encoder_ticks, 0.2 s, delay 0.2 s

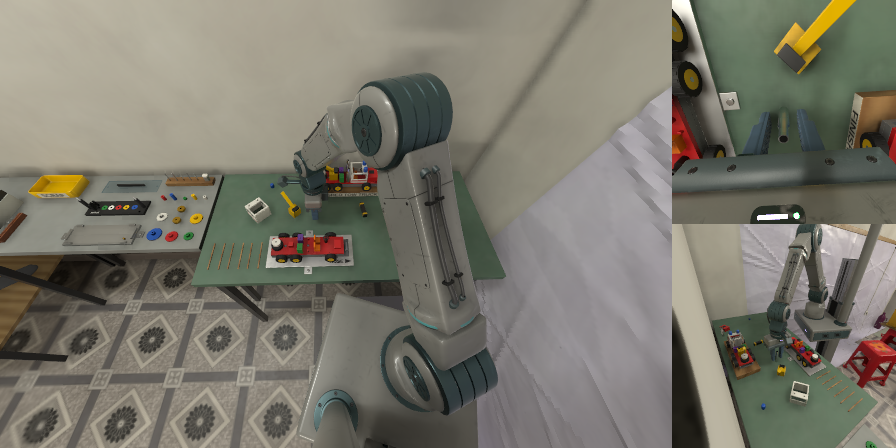R joints -39 38 9 103 -8 39 -57, 420 378 32, 0 0 -100, 95 33 0, 31. Torso joints 457. Base. Camera -9 187 674, 52 14 -84, 28 -96 1
1608,2480,2149,3221,1961,2492,1395,31,457,0,0,2048

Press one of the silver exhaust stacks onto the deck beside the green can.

1607,2483,2148,3218,1960,2492,1396,0,457,0,0,2048
